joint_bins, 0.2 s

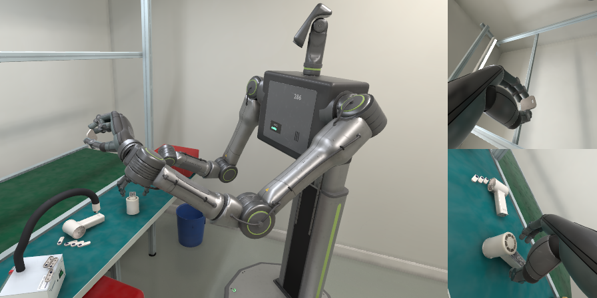R joints 13 9 106 -18 -77 9, 636 -375 81, 8 -33 -94, 97 -19 15, 72, tips 18 11 148, 28 100 149, 8 101 149, -12 48 79, -26 46 71. L joints 48 2 79 90 -54 -113, 793 -67 467, 74 -66 -14, 48 66 -58, 26, tips 18 -31 148, 28 -74 150, 7 -75 149, -12 -51 69, -26 -49 62. Torso joints 789. Camera 829 779 731, -45 -82 -35, -88 46 7

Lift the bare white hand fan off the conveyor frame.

126 129 118 128 139 132 134 128 128 128 128 127 128 128 126 128 128 128 128 128 128 128 128 128 128 128 128 128 24 128 128 128 128 128 128 128 128 128 128 128 128 128 128 128 128
